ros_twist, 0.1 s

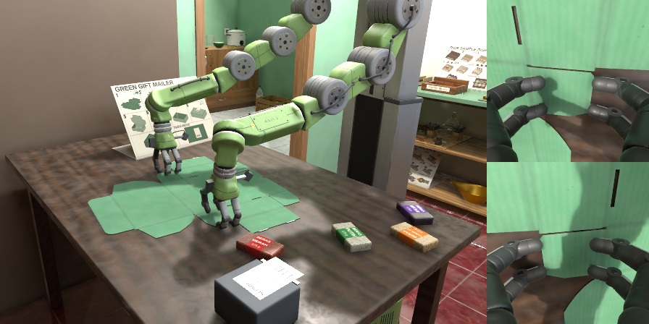R 638 -198 7, -2 20 -98, -8 98 20, 51, tips 18 -35 133, 18 31 131, -18 31 131, -18 -35 132. L 606 166 5, 2 -20 -98, -8 98 -20, 49, tips 19 33 131, 18 -32 130, -18 -32 130, -18 33 131. Base. Camera 1003 1071 544, -43 -83 -35, -89 45 2

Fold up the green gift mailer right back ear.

right_twist: {linear: {x: -0.003, y: 0.017, z: 0.059}, angular: {x: 0.00, y: 0.00, z: 0.00}}
right_gripper: {position: 0.036}
right_thumb: {thumb_x: 0.000, thumb_y: 0.010, thumb_z: -0.009}
right_index: {index_x: 0.000, index_y: 0.000, index_z: 0.000}
right_middle: {middle_x: 0.000, middle_y: 0.000, middle_z: 0.000}
right_ring: {ring_x: 0.000, ring_y: 0.000, ring_z: 0.000}
left_twist: {linear: {x: 0.000, y: 0.000, z: 0.000}, angular: {x: 0.00, y: 0.00, z: 0.00}}
left_gripper: {position: 0.034}
left_thumb: {thumb_x: 0.000, thumb_y: 0.000, thumb_z: 0.000}
left_index: {index_x: 0.000, index_y: 0.000, index_z: 0.000}
left_middle: {middle_x: 0.000, middle_y: 0.000, middle_z: 0.000}
left_ring: {ring_x: 0.000, ring_y: 0.000, ring_z: 0.000}
cmd_vel: {linear: {x: 0.000, y: 0.000}, angular: {z: 0.00}}
